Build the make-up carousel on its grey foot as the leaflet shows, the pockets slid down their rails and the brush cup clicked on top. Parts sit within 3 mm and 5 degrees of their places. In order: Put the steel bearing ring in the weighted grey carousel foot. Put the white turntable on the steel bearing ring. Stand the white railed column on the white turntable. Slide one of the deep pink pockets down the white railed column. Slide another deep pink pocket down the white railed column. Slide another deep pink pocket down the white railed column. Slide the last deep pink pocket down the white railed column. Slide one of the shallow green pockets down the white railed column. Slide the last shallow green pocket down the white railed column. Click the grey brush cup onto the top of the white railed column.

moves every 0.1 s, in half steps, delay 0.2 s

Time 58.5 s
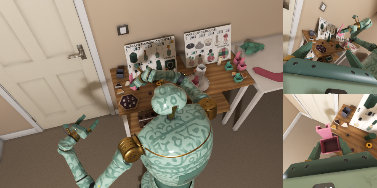C553 R483763473448576539560500580055e565764477 L419768412554506584581469450110e430791312

B487433477
B487434478
B487436478
B487437479
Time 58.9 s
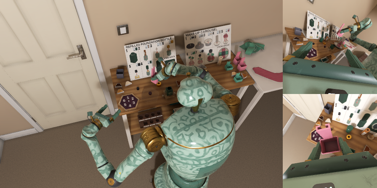C553 R520763484451576542566501576055e601764483 L451768428559506580578469445110e456791328

B488439479
B489442480
B490445482
B490449483
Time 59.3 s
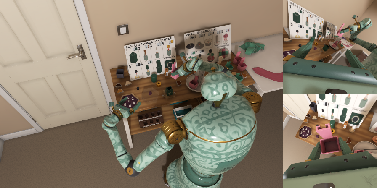C553 R549763492453576545570501572055e634764486 L478768439564506577575469441110e479791340

B491453484
B492456485
B493460487
B493465488
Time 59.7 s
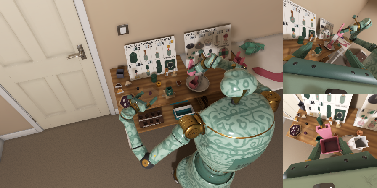C553 R577762497456576547573501568055e660764487 L503768448567506574572469437110e499791349

B494471490
B495476492
B497481493
B498486495
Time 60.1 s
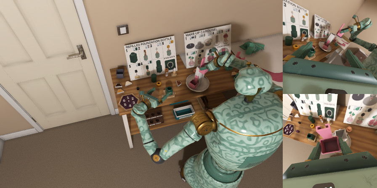C553 R597762500457576548575501566055e677764487 L521768453570506571569469435110e511791354

B498491497
hold
hold
hold
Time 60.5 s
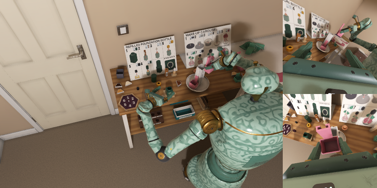C553 R602763500458576549576501565055e682764487 L526768455571506571569469434110e515791355

hold
hold
hold
hold
